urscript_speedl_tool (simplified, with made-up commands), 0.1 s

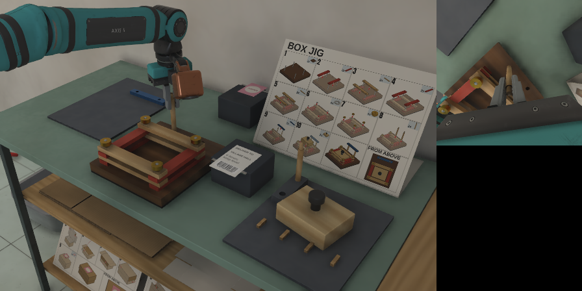R -131 610 1166, 0 100 -1, 90 0 45, 13. Base. Camera 730, 0 54 84, 100 1 0

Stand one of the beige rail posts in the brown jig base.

speedl(in_tool([0.002, 0.005, 0.016, 0.00, 0.00, 0.00]), a=5)
rq_move(255)
set_base([0.000, 0.000, 0.00])
